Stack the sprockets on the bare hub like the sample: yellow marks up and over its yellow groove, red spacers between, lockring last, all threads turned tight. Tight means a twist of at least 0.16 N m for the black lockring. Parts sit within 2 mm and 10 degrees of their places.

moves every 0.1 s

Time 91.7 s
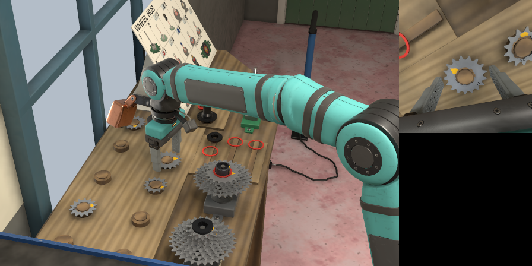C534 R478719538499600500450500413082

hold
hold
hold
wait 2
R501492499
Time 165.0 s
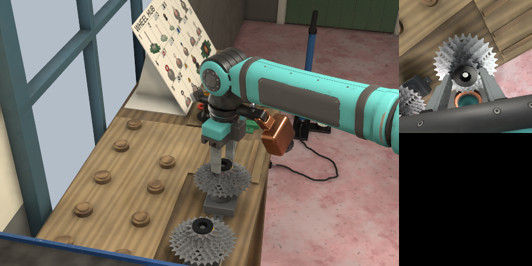C534 R512695501500600500555500584049

hold
hold
R500498499500496500500
R500498499500477500500
R501498499500456500500
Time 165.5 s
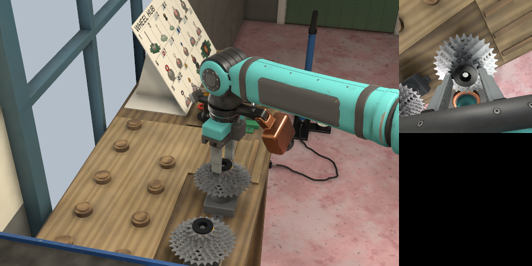C534 R512695501500600500548500588047

R501499499500440500500
R501499499500435500500
R500499499501434500500
R501499499501435500500
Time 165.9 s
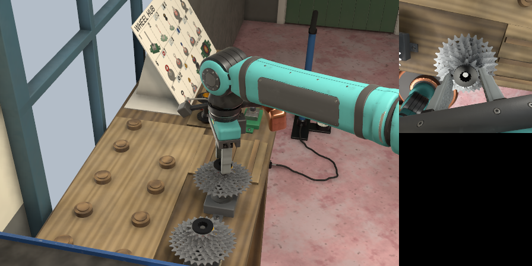C534 R512695501500600500473500596047

R501499499501435500500
R501499499500435500500
R501499499500434500500
R501499499500435500500
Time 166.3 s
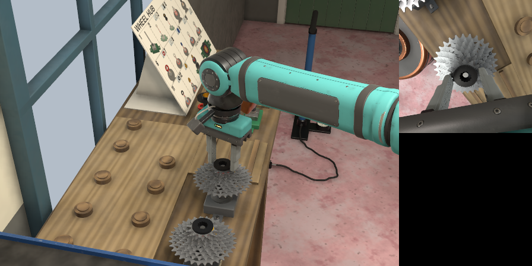C534 R512695501500600500411500546047

R501498499500435501500
R501498499500435501500
R501499499500434501500
R501499499501434500500
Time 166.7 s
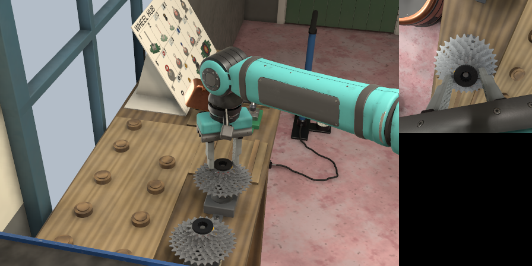C534 R512695501500600500406500466047

R500499499501435500500
R500498499500435500500
R501499499500435500500
R501499499500435500500
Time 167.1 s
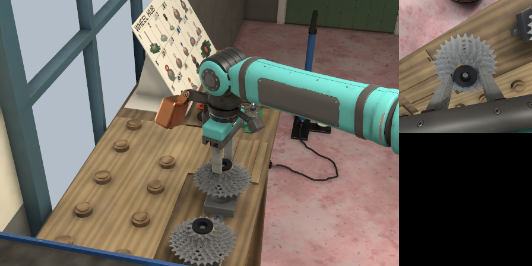C534 R512695501500600500461500408047

R501499499500435500500
R500498499500435500500
R500499500499435500500
R501499499499435500500
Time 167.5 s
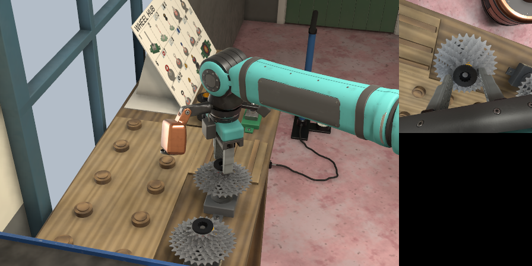C534 R512695501500600501541501409047

R501499499500434500500
R501499499500434500500
R501498499500435500500
R500499500500435499500
